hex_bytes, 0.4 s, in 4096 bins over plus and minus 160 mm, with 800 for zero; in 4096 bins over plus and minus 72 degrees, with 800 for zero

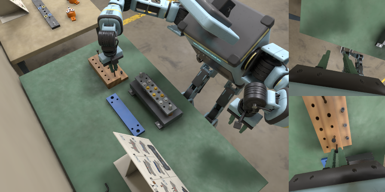R -187 924 808, 0 100 0, 82 0 57, 10. L 346 855 435, 0 100 -1, -65 1 76, 42. Base. Camera 1028, -2 82 57, 100 3 0

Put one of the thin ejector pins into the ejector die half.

801800641800800800FFF8008008008008008009DB800800800
